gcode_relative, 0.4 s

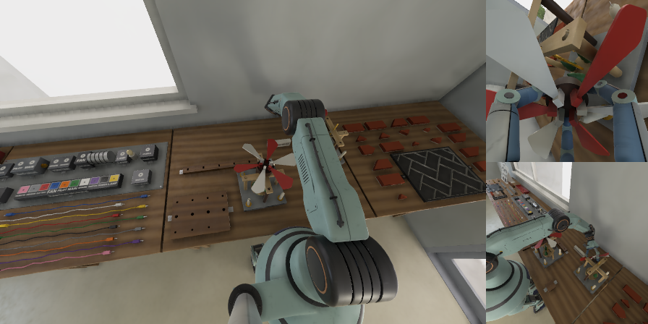R 554 -246 101, -40 -80 -45, 19 41 -89, 59, tips 0 -37 146, 32 19 146, -32 19 146. Base. Camera 35 200 755, 51 -7 -86, -15 -99 0

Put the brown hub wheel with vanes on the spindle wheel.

G91 G1 X4.0 Y1.2 Z21.5 A0.0 B0.0 C0.0 S43.9
